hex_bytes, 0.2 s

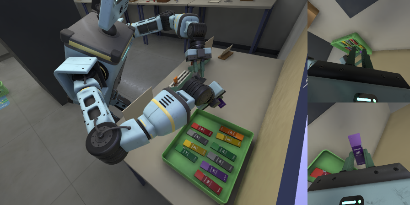R 215 462 429, 58 69 44, 71 -69 15, 28. L 167 425 565, -1 76 -66, 99 8 8, 18. Base. Camera 582, -10 72 69, 99 13 0

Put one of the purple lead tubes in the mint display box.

8678D28295C97DD98FCCD6F69138317826275EFD5C800800800
